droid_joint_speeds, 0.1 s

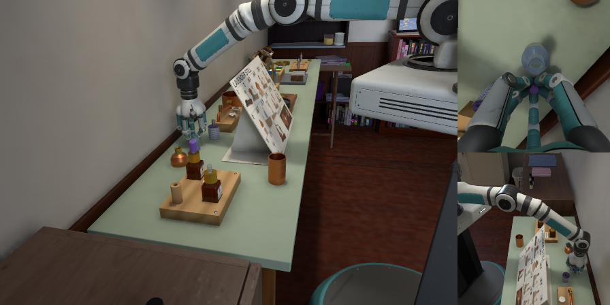R joints -16 78 45 0 58 14, 748 198 786, -1 0 -100, 100 3 -1, 14, tips 0 -16 146, 16 -5 146, 9 12 147, -8 11 147, -14 -4 146. Torso joints 722. Base. Camera -143 877 1258, 65 -62 -44, -71 -70 -5

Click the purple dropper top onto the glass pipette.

[0.00, -0.01, 0.00, 0.00, 0.01, 0.00, 1.00, 0.000, 0.028, -0.021, -0.041, 0.013, -0.035, -0.026, -0.029, -0.035, 0.023, -0.030, -0.037, 0.031, 0.013, -0.031, 0.000, 0.000, 0.000, 0.00]
